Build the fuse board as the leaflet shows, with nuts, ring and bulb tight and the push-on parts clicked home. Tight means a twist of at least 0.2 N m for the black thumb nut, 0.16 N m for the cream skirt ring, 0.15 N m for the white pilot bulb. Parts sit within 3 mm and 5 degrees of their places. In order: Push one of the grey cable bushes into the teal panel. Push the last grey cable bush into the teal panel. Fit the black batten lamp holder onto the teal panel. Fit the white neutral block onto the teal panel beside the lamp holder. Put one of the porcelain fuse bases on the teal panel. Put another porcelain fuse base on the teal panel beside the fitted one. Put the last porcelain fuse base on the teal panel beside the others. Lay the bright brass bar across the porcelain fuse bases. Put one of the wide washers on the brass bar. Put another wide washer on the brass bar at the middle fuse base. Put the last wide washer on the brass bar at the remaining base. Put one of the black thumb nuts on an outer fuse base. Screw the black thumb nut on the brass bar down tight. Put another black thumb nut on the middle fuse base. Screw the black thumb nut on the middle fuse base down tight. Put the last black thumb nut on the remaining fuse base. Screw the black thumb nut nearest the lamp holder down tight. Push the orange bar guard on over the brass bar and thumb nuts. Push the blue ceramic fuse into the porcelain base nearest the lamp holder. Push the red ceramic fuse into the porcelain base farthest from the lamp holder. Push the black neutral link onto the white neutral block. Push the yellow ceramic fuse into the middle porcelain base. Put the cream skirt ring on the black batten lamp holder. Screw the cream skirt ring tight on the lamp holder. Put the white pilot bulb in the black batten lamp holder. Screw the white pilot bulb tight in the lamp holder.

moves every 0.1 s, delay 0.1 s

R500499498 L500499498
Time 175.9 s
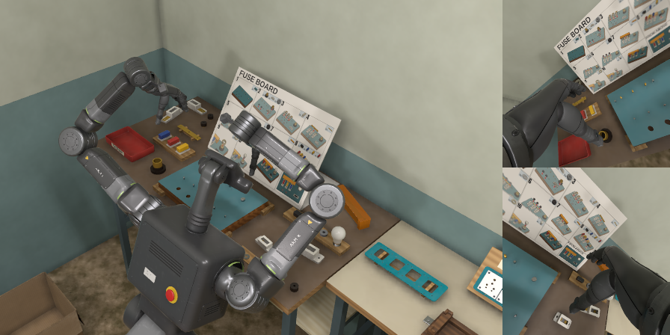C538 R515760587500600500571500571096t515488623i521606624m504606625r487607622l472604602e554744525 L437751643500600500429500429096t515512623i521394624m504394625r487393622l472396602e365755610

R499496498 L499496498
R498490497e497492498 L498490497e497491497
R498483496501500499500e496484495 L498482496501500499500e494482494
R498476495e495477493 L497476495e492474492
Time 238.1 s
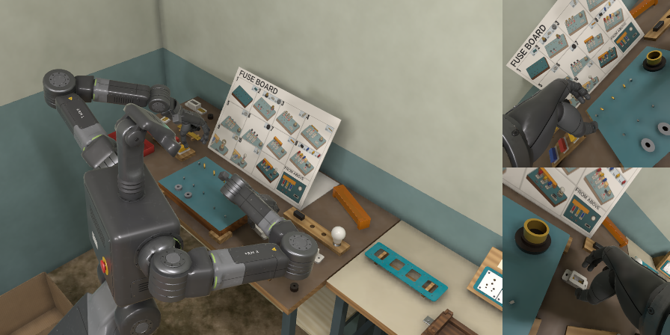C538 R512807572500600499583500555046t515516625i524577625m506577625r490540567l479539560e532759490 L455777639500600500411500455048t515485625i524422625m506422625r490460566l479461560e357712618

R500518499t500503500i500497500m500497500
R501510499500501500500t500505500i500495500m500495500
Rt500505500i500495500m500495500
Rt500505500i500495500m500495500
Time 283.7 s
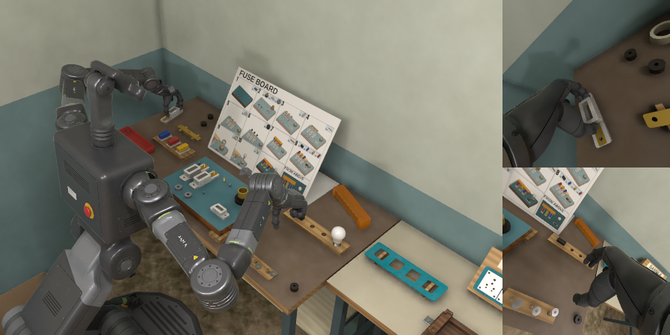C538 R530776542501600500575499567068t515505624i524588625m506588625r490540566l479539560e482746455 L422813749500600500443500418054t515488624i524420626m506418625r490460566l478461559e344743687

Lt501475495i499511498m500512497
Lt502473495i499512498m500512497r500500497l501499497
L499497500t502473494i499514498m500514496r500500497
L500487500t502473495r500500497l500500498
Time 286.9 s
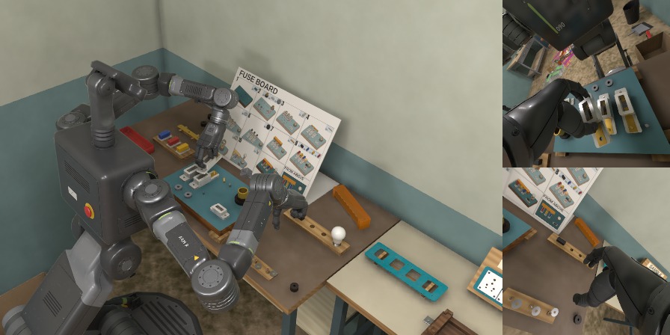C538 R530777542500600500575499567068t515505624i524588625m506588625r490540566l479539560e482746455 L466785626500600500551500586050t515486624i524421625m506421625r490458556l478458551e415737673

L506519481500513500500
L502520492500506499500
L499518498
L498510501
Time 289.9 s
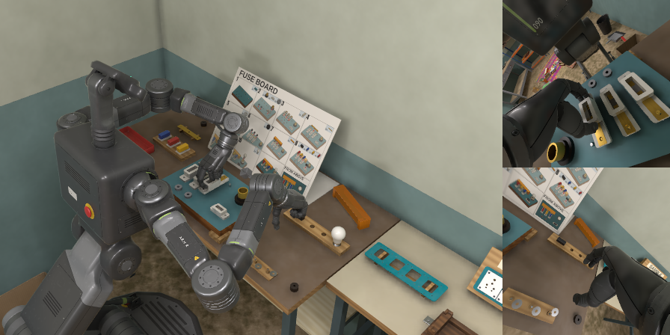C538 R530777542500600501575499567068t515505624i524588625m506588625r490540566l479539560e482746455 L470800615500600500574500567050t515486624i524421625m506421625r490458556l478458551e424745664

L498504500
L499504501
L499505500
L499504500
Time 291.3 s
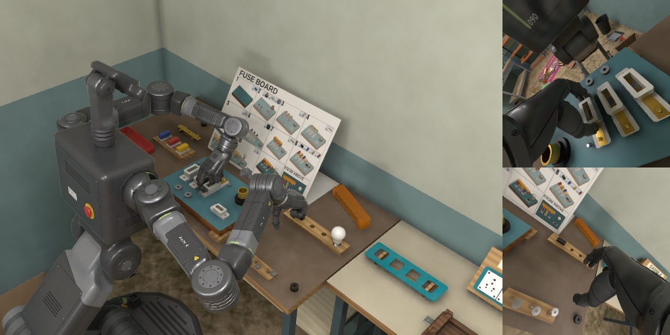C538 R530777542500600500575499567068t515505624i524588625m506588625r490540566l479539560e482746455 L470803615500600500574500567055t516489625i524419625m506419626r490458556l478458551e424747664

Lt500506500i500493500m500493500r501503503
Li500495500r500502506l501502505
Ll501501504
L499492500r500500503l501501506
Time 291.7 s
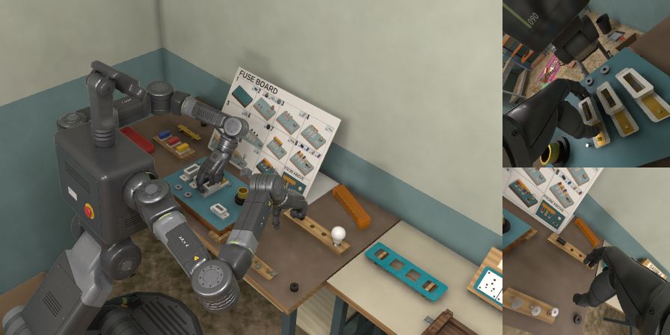C538 R530777542500600500575499567068t515505624i524588625m506588625r490540566l479539560e482746455 L470803615500600500574500567067t516495625i524412625m506412626r490460559l478460553e424747664

L499481500r500500502
L497475504500497500500t499500500r500500502l501501503
L496475510500492500500i500501500m500501500r500500504l500500502e489484510
L493481519500483500500t500494500i500507500m500507500r500500503
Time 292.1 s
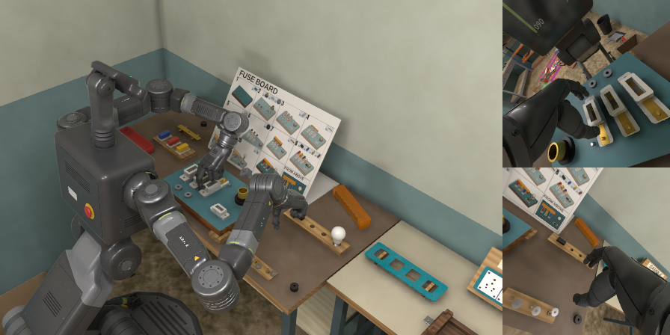C538 R530777542500600500575499567068t515505624i524588625m506588625r490540566l479539560e482746455 L470799615500600500574500568069t515495625i524412625m506412626r490460563l479461558e424744665

L491487529500474499500t500489500i500512500m500512500
L488494537500467499500t500489500i500512500m500512500
L487498541500463500500t500490500i500511500m500511500e450497532
L486501542500461500500t500491500i500505500m500506500e448497528
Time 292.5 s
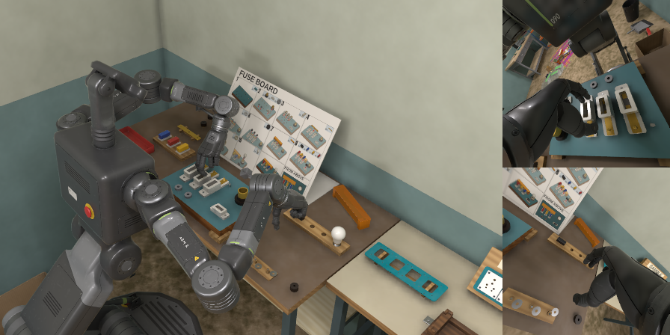C538 R530777542500600501575499567068t515505624i524588625m506588625r490540566l479539560e482746455 L467792626501600501546499589048t515486625i524423625m506423626r490460566l478461560e411741676

L486501542500461499500t500500499m500502500e444498525
L486502542500461499500t500492498i499506499m500506498r500499498l500500499e445499520
L486502542500461499500t500497500i500501500m500501500r500499500l501500500e446498515
L487501542500461499500t500494499i500503499m500503499r500500499l501500499e447498511
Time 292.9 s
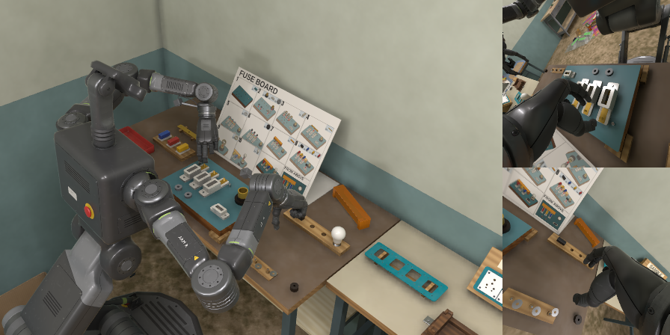C538 R530777542500600500575499567068t515505624i524588625m506588625r490540566l479539560e482746455 L462793643501600501492499600035t515479624i524430625m506430625r490460566l478461560e389740686

L487501543500461499500t500501501i500498501m500498501r500500501l501500500e449497507
L486502543500461499500i500498500e451498504
L486501542500462499500r500500501l500500501e455497501
L486502542500461499500e459495498
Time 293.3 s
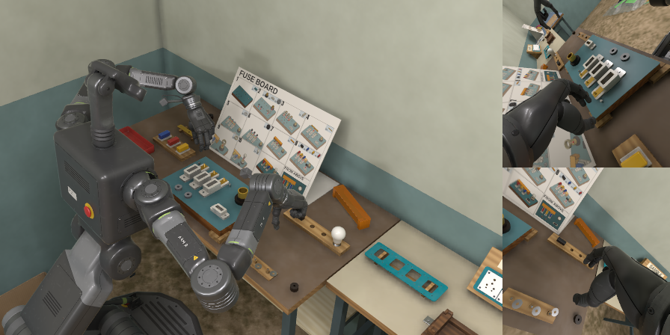C538 R530777542500600501575499567068t515505624i524588625m506588625r490540566l479539560e482746455 L457793661501600502440500580032t515477624i524430626m506430625r490460566l479461559e368739690

L487500543500461499500
L487501542500461499500
L486503542499461499500
L487502542500461499500
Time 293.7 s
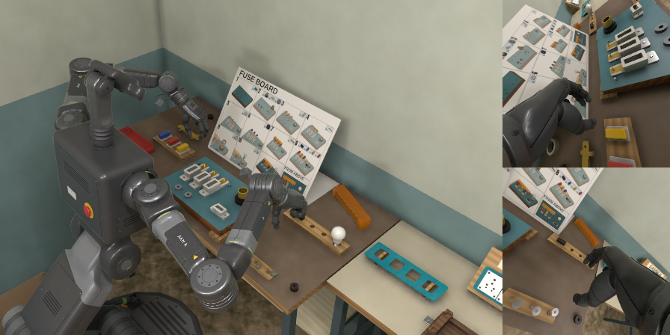C538 R530777542500600501575499567068t515505624i524588625m506588625r490540566l479539560e482746455 L452794678501600502407501536033t515477625i524429625m506430626r490460566l479461560e353738689

L487501543500461499500
L488501542500461499500e488496497
L487502542500461499500e493497498
Re501500500 L488505539500463499500e498499500
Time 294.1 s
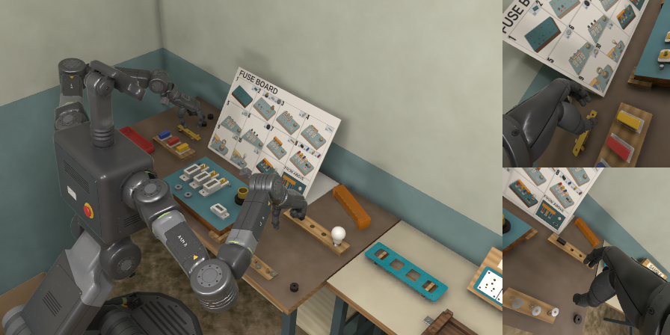C538 R530776542501600500575499567068t515505624i524588625m506588625r490540566l479539560e482746455 L447795696502600502402502482033t515477625i524429625m506430626r490460566l479461560e344737687

L489508537500465499500
L491515529500473499500
L494522519500482500500
L497524510500491500500
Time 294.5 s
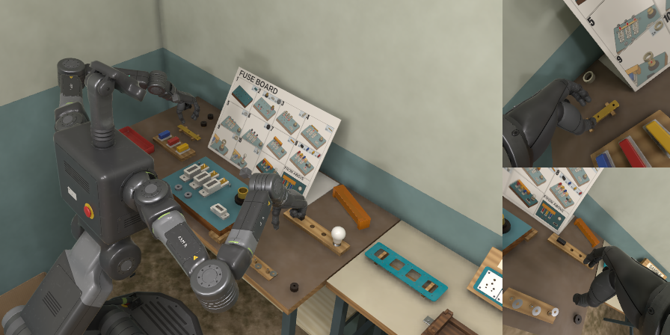C538 R530776542501600501575499567068t515505624i524588625m506588625r490540566l479539560e482746455 L442799710503600502421504439033t515477625i524429625m506430626r490460566l479461560e344738687

L499521503
L500513501
L500505500
hold
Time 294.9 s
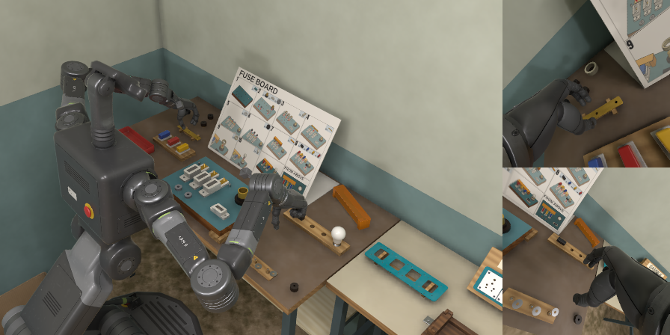C538 R530777542500600500575499567068t515505624i524588625m506588625r490540566l479539560e482746455 L442807713503600502426504433033t515477625i524429625m506430626r490460566l479461560e346740688

hold
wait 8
L500500500500499500500
hold
hold
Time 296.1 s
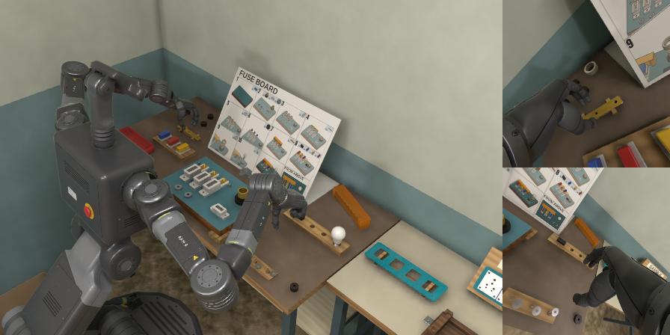C538 R530776542501600500575499567068t515505624i524588625m506588625r490540566l479539560e482746455 L442808713503600503426504433033t515477625i524429625m506430626r490460566l479461560e346741688

L500499500
hold
L500501500
L500509497
L499515495500501500500
L499517497
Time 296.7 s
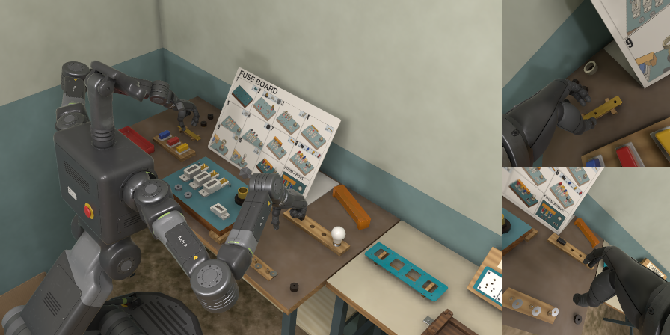C538 R530776542501600500575499567068t515505624i524588625m506588625r490540566l479539560e482746455 L442809713503600503426504432033t515477625i524429625m506430626r490460566l479461560e346741688

L500514499t500495500i500503501m500505500
L500507500500501500500t500494500i500504501m500506500e504499501
Lt500494500i500505500m500506500
L500498500500500500500t500495500i500507500m500506500
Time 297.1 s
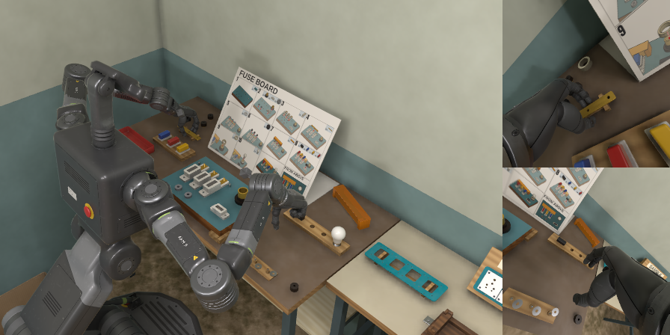C538 R530777542501600500575499567068t515505624i524588625m506588625r490540566l479539560e482746455 L442815712503600502426504433028t515475625i524431626m506432626r490460566l479461560e347743688

L500499500500499500500t500495500i500507500m500506500
Lt500496500i500506500m500504500
Lt500498499i500503499m500502499
Lt500493498i499504499m500504498r500500499l500500499
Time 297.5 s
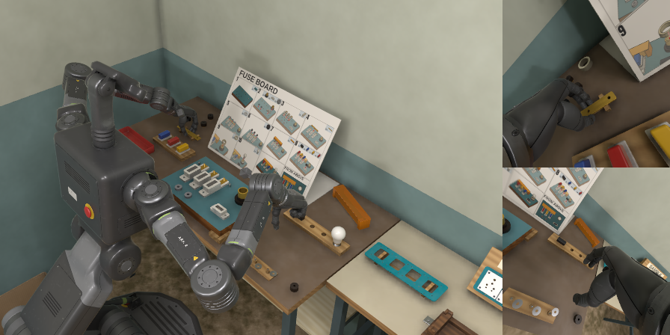C538 R530776542501600500575499567068t515505624i524588625m506588625r490540566l479539560e482747455 L442815712503600503426504433017t515470625i524438626m506438626r490460566l479461560e347742688

Lt501489497i499505498m500505497r500500497l500500497
Ll501500497
Lt501489497m499505498r500500497
Lr500500497l501500498
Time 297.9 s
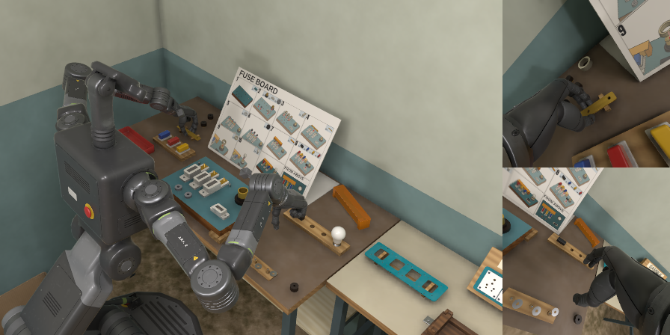C538 R530777542500600500575499567068t515505624i524588625m506588625r490540566l479539560e482747455 L442815712502600503426504433016t515470625i524439626m507439625r490460564l479461558e347742688

L500496500l500500498
L500492500r500500497l500500498
L500485500l500500498
L500479499r500499497l500499498
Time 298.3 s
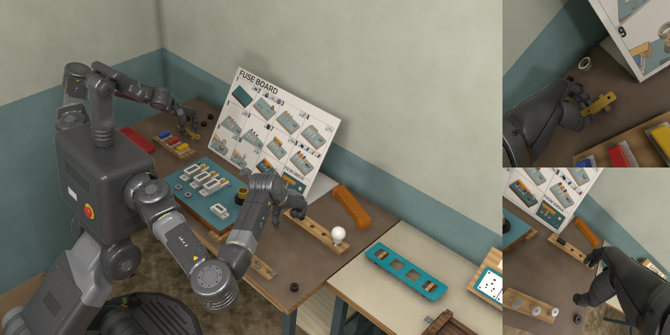C538 R530777542500600500575499567068t515505624i524588625m506588625r490540566l479539560e482747455 L442814712502600503426504433016t515469625i524438626m506439626r490460561l479461555e347742688

L501473495
L504470488r500499498l500499498
L508472478
L513476468
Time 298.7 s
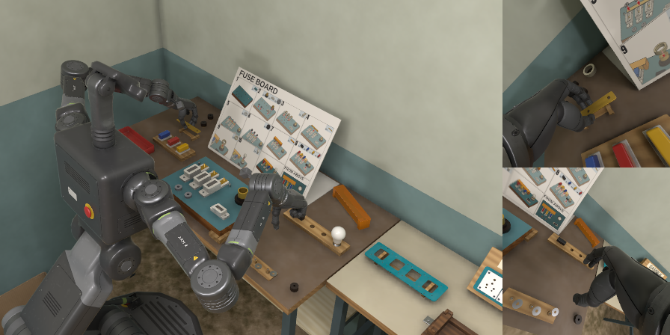C538 R530776542501600500575499567068t515505624i524588625m506588625r490540566l479539560e482747455 L443804709503600503426504433016t515469625i524438626m506439626r490459558l479459553e346739688

L516483461499500501500r499499499l500499499e517488502
Re500498500 L517488458
L517492455
L517495455i499506498r500499499e529495503
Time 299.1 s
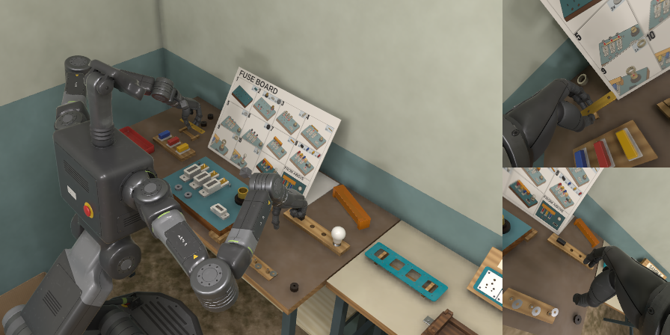C538 R530776542501600501575499567068t515505624i524588625m506588625r490540566l479539560e482745455 L449796694502600502426503433016t515469625i524438626m506439626r490458557l478458551e352735688

L518492455499501500500e532488501
L517493455
L517493455499500501500
L517494454499500501500
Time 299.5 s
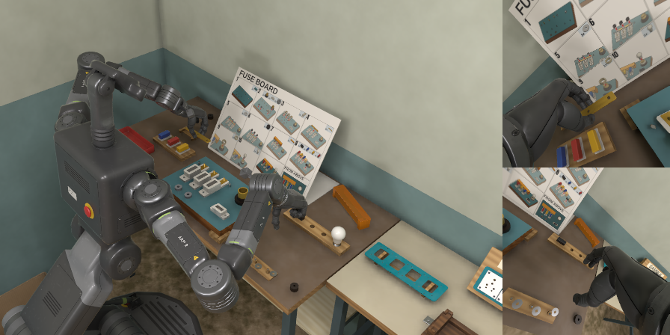C538 R530776542501600500575499567068t515505624i524588625m506588625r490540566l479539560e482746455 L456794676502600501426502433016t515469625i524439625m506439626r490457556l478458551e364732689

L518494455
L517494455e544489491
L517494455499500501500
L517495455
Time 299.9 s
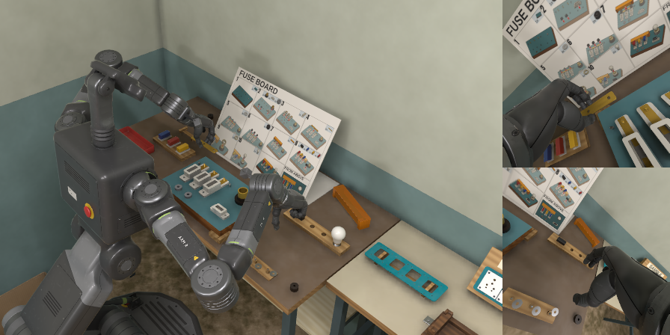C538 R530777542500600500575499567068t515505624i524588625m506588625r490540566l479539560e482746455 L463791657501600501426501433016t515470625i524439625m506439626r490457556l478458551e381729687

L517498458
L514504462
L510512472
L506518483499501500500e521509491
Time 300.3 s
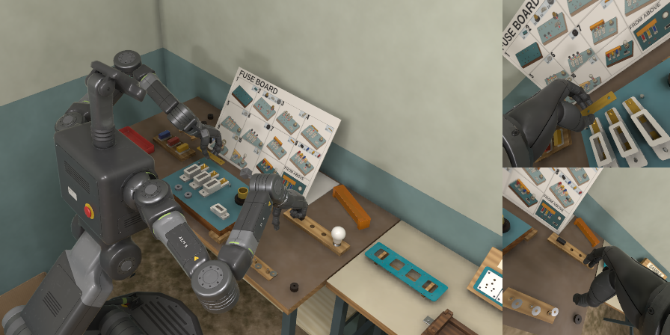C538 R530777542500600500575499567068t515505624i524588625m506588625r490540566l479539560e482746455 L469791641500600500426500433016t515470625i524439625m506439626r490457556l478458551e399727681

L502519493e511509496
L500516498e506508498
L499510500
hold
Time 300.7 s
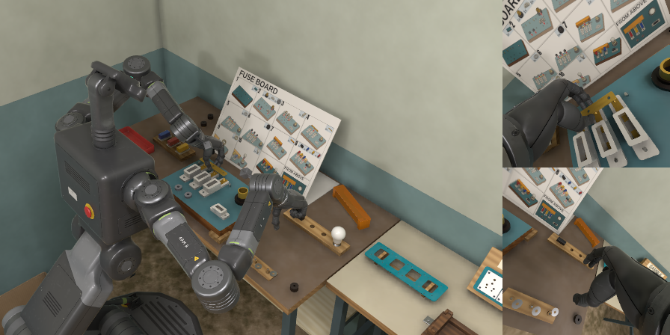C538 R530777542500600500575499567068t515505624i524588625m506588625r490540566l479539560e482746455 L471799634500600499425499434016t515470625i524439625m506439626r490457556l478458551e404731678

hold
hold
hold
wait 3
Lt500490497i499505499m500505498
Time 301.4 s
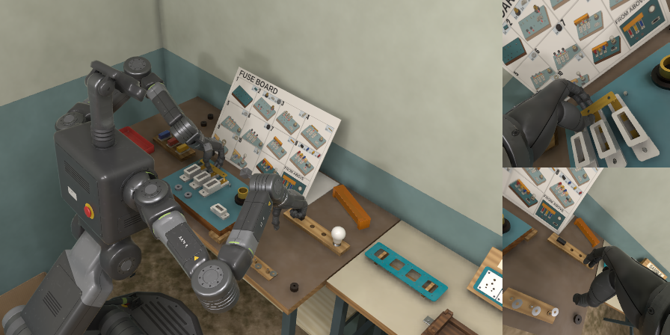C538 R530777542500600500575499567068t515505624i524588625m506588625r490540566l479539560e482746455 L471800634500600499425500434016t515470625i524439625m506439626r490457556l478458551e405732678

hold
hold
hold
L500501500
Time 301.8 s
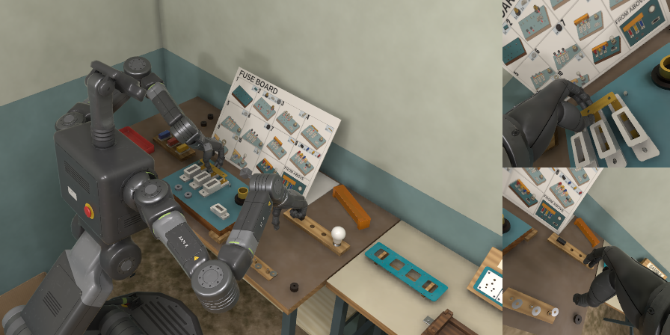C538 R530777542500600501575499567068t515505624i524588625m506588625r490540566l479539560e482746455 L471800634500600499425500434016t515470624i523439626m506439626r490457556l478458551e405732678

L500503500
L500504500
L500503500
L500503500
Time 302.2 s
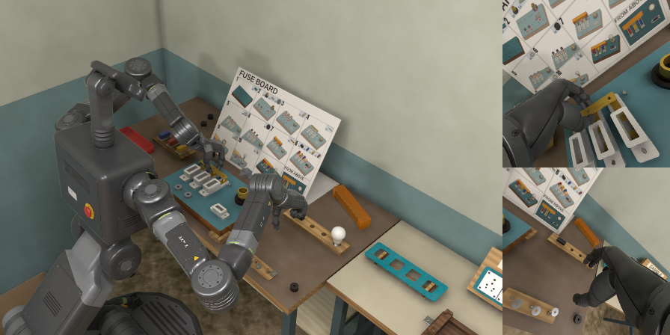C538 R530777542500600501575499567068t515505624i524588625m506588625r490540566l479539560e482746455 L472801634500600499425499434016t515470624i523439626m506439626r490457556l478458551e405732678

L500504501
L499504501
L499503500
L499502500
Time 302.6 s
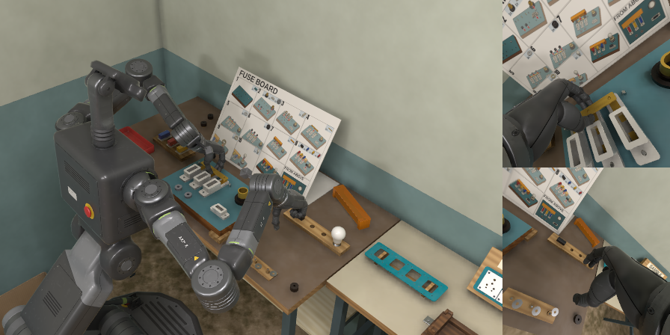C538 R530777542500600500575499567068t515505624i524588625m506588625r490540566l479539560e482746455 L472803634500600499425500434016t515470624i523439626m506439626r490457556l478458551e405734678

L499500501501501500500
L499499501
L499499500500500500500
L499499500t500491498m500504499
Lt500496499i500502499m500502499
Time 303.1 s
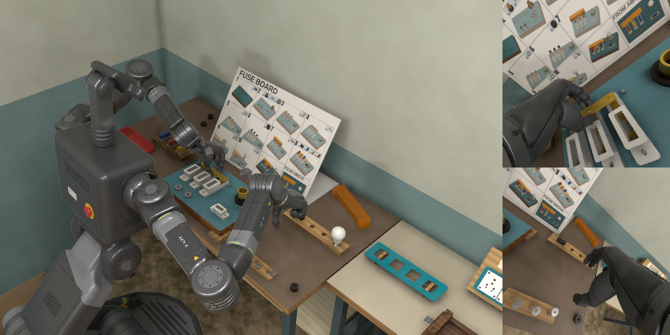C538 R530777542500600501575499567068t515505624i524588625m506588625r490540566l479539560e482746455 L472803634500600500425500434016t515470624i523439626m506439626r490457556l478458551e406734678

L499499501500501500500t500501500i500499500m500500499
Lt500501500m500499500
L499499500500500500500t500502500i500498500m500498500
L499499500t500502500i500498500m500498500
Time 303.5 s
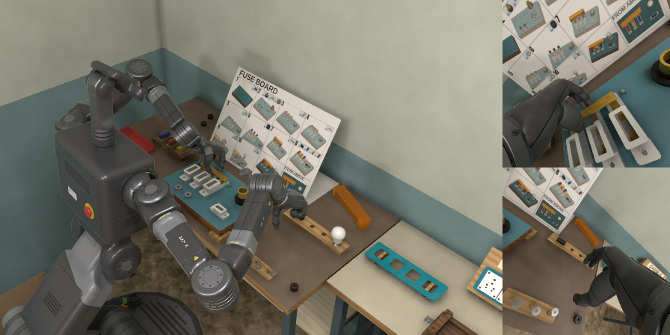C538 R530777542500600500575499567068t515505624i524588625m506588625r490540566l479539560e482746455 L472803634500600500424500435018t515471625i524437626m506438626r490457556l478458551e405734678

Lt500504500i500496500m500496500
Lt500506500i500495500m500495500r500500503l501502502
Lt500506500r500501504l500501503
Lt500506500i500499499r500502507l500502506
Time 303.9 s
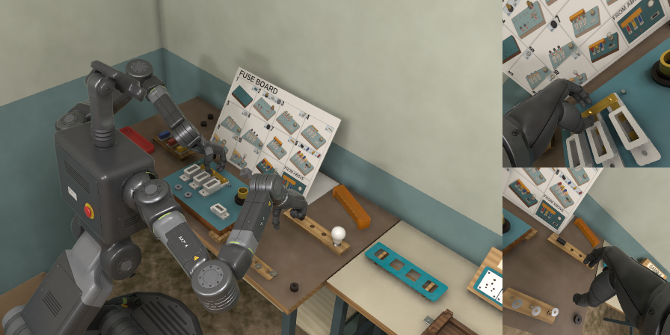C538 R530777542500600500575499567068t515505624i524588625m506588625r490540566l479539560e482746455 L472803634500600500425500434025t515472624i524432626m506433626r490458558l478459552e406734678

Lt500506501r500501504
Lt500507501r500499503l500500503
Lr500500502l501500502
Rt500497501i498504501m499492498 Lt501507501r500500502
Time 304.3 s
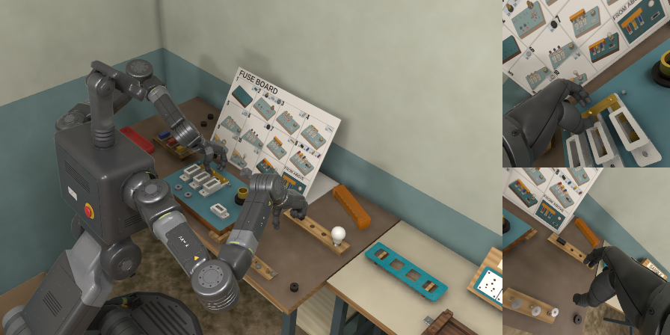C538 R530777542500600500575499567068t515505624i524588625m506588625r490540566l479539560e482746455 L472803634500600500425500434027t515473624i524432625m506432626r490458563l478460558e406734678

Rt500491501i496510501m498471486 Lt501508501
Rt500486500i493514499m499461468 Lr500501501l500500501
Rt501487498i494512497m501468456 Lt500508501r500501501
Ri496506498m501485466 Lt500508501r500501501
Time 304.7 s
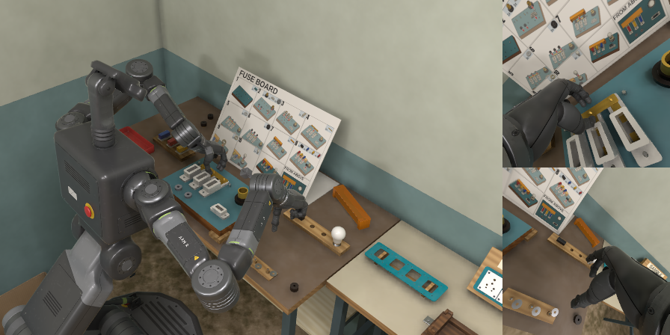C538 R530777542500600500575499567069t515493625i518602625m505552600r490540566l479539560e482746455 L472803634500600500425500434027t515474624i524432625m506432626r490459565l479461559e406734678

Rt500496499m501496483 Lt500509501
Rm500499495
hold
R498501499500499500500t500504501i499496501m500500499 L497497499t500509501
R495508495500496500500t500509501i499490501 L496488499
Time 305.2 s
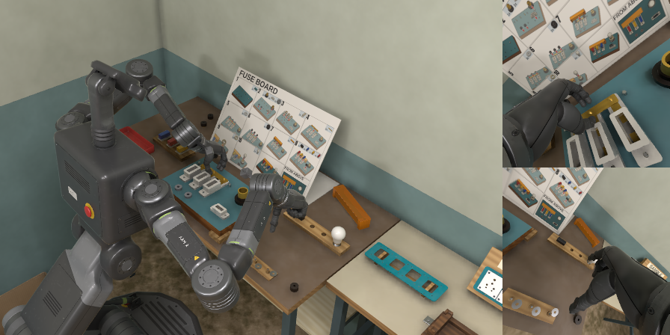C538 R530777542500600500575499567071t515488623i515605624m506543575r490540566l479539560e482746455 L472803634500600500425500434028t515474624i524432625m506432626r490460566l478461559e406734678

R492518490500492500500t500514501i500489501 L493479501t500509501
R489528484500486500500t500512498i500487495 L486474507
R487537480500481500500t500511493i500488489 L477474516t500503501e470482511
R486543477500479500500t500512486i501487483 L466478526t500494500e456486515
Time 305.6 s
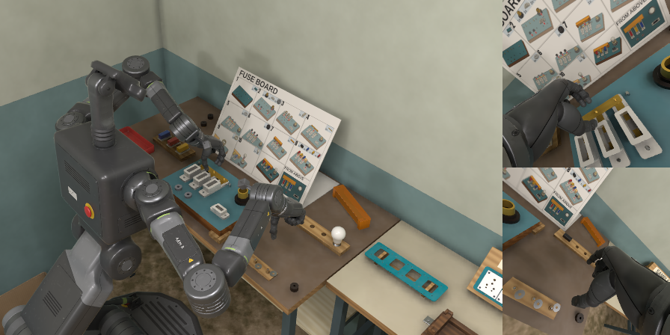C538 R528784539500600500567500575050t515502624i515591624m506543574r490540566l479539560e476747452 L470796635500600500425500434036t515482625i524432625m506432626r490460566l478461559e402730680

R486544477500479500500t501510485i502490488 L459483531t500492499e444491517
R487540479500480499500t501510489i501490494e480502493 L457488534500499500500t500493499e439498516
R489533483500483499500t501508496i500498500e486503495 L457489534e436500512
R492525488500488500500t500505498i500497498m500500499r500500499l500501499 L455492534e430505506
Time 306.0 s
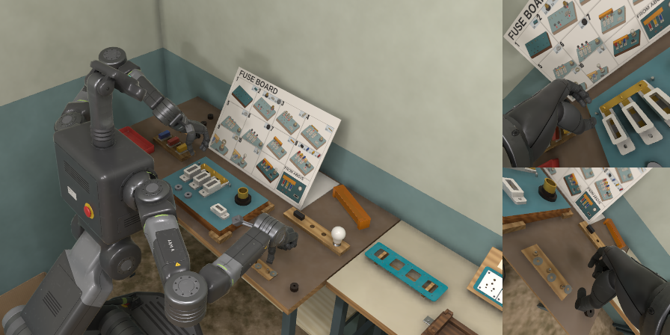C538 R522801529500600500542500591028t516516608i516575608m506543574r490540566l479539560e465747447 L455789647500600500425500434029t515476625i524432625m506432626r490460566l478461559e380726686

R496514492500493500500i501496499m501500500r499500500l501500500 L456490534e429507500
Rt500502500m500500501r500500501 L456491535e428511494
R499501500499499500500t500502500i500498501m500500501r500500501 L456490535e427515488
L455490535e428518481
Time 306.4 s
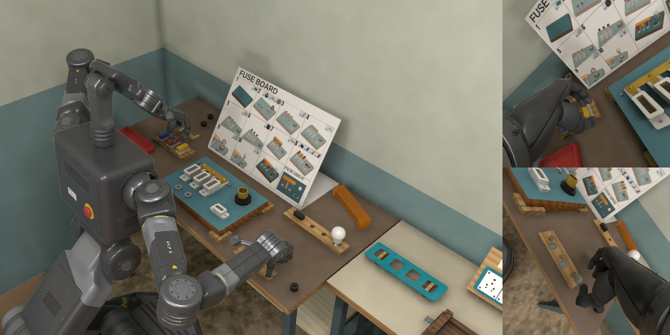C538 R520809525500600501531499595020t516522606i517570607m507543574r490540566l479539560e462749446 L437785661500600500425500434028t515475624i524432625m506432626r490460566l478461559e351729687

Rt500503499i500496499m500500499r500500499l500500499 L456491534
Rt500499500i500500499l500501500 L456491534
Rt501500500i500501500 L457490535
L457490535
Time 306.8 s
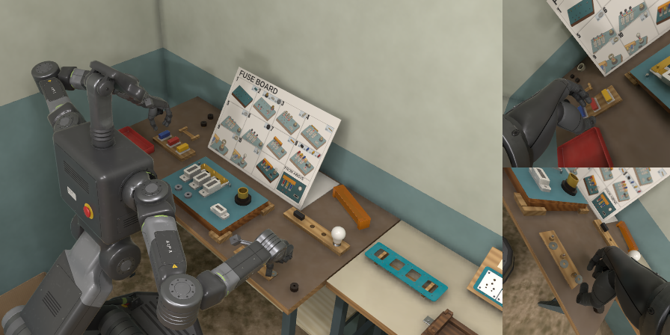C538 R520809525500600500531500595017t516524606i517568607m506543574r490540566l479539559e463749446 L419781675500600500425500434028t515475624i524432625m506432626r490460566l478461559e323738678

Rt500501500 L458491534
Rm500500501l500499500 L460492532
L465493528
L475494521e486514484
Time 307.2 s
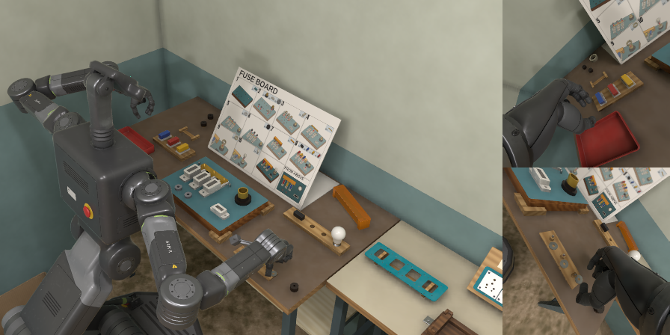C538 R520809525500600500531500595017t517524606i517569607m506543574r490540566l479539560e463749446 L401778689500600500425500434028t515475624i524432625m506432626r490460566l478461559e306748666

L485497513
Rr500500501 L494498506
hold
L501500501
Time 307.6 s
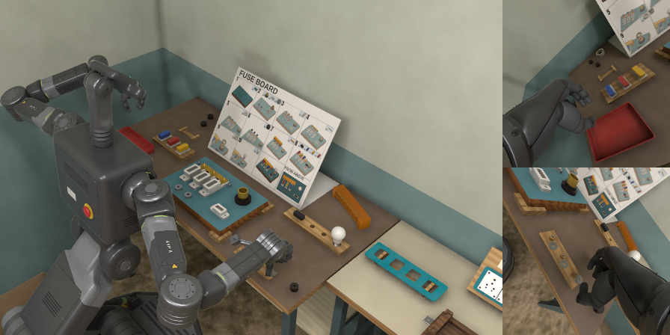C538 R520809526500600500531500595017t517524606i517570608m506543575r490540566l479539560e463749446 L393776695500600500425500434028t515475624i524432625m506432626r490460566l478461559e303752661

L501500501
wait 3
R502500501 L502500501
hold
hold
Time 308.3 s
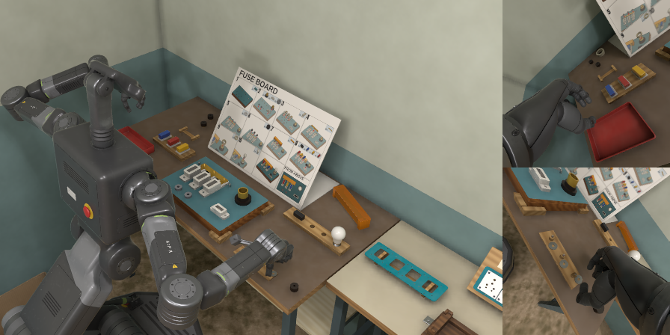C538 R520809526500600500531500595017t517524606i517570608m506543575r490540566l479539560e463749447 L393776695500600500425500434028t515475624i524432625m506432626r490460566l478461559e303751661

hold
R501507501
R503514502
R503518502500499500500
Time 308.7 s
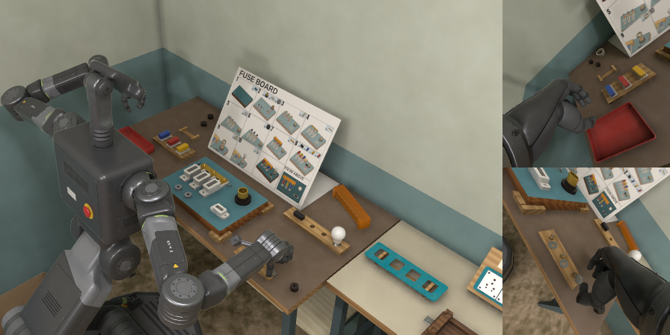C538 R520811526500600500531500595017t517524606i517570608m506543575r490540566l479539560e463749447 L394776695500600500425500434028t515475624i524432625m506432626r490460566l478461559e303751662

R502517502
R501515501
R500512500
R500509500
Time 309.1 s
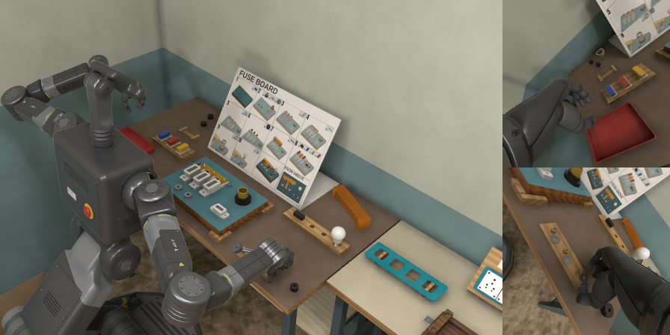C538 R521818526500600500530500595017t517524606i517570608m506543575r490540566l479539560e466748448 L394776695500600500425500434028t515475624i524432625m506432626r490460566l478461559e303751661

R501506501
R501503501
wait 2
Rt501504501i501495500
R501501501500501500500
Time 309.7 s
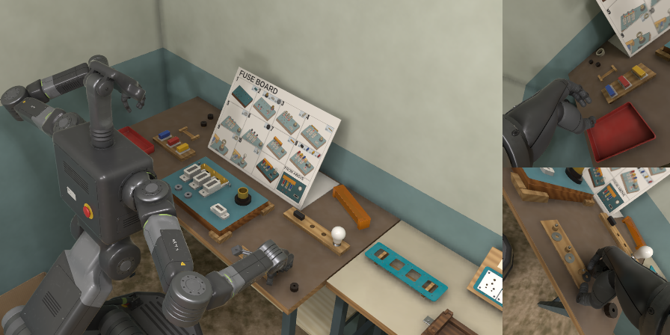C538 R521820526500600500530500595017t517524606i517569608m506543575r490540566l479539560e467748448 L394776695500600500425500434028t515475624i524432625m506432626r490460566l478461559e303751662

Ri499500500
R500502500t500503500i499501499
R500502500500499501500
Rt500502501
